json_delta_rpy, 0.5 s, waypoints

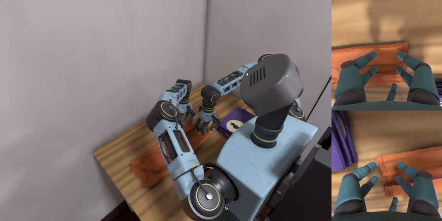R 363 -123 58, 3 5 -100, 7 100 5, 42, tips 19 -29 131, 19 29 131, -19 29 131, -19 -29 131. L 478 -78 65, -4 5 -100, -7 -100 -5, 41, tips 19 29 131, 19 -29 131, -19 -29 131, -19 29 131. Base. Camera -58 407 737, 64 -44 -63, -62 -78 -9

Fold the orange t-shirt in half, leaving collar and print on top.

{"right": {"position": {"x": -0.6, "y": -0.8, "z": -4.4}, "rotation": {"roll": 0.7, "pitch": -1.0, "yaw": 6.8}, "thumb": {"thumb_x": 0.0, "thumb_y": -0.2, "thumb_z": 0.0}, "index": {"index_x": 0.0, "index_y": 0.3, "index_z": 0.0}, "middle": {"middle_x": 0.0, "middle_y": 0.5, "middle_z": 0.0}, "ring": {"ring_x": 0.0, "ring_y": -0.3, "ring_z": 0.0}}, "left": {"position": {"x": 0.6, "y": -40.6, "z": -12.5}, "rotation": {"roll": 0.7, "pitch": 0.3, "yaw": 6.7}, "thumb": {"thumb_x": 0.0, "thumb_y": 0.2, "thumb_z": 0.0}, "index": {"index_x": 0.0, "index_y": -0.3, "index_z": 0.0}, "middle": {"middle_x": 0.0, "middle_y": -0.3, "middle_z": 0.0}, "ring": {"ring_x": 0.0, "ring_y": 0.3, "ring_z": 0.0}}, "base": {"forward": -0.1, "left": 0.0, "turn_left": 0.0}}
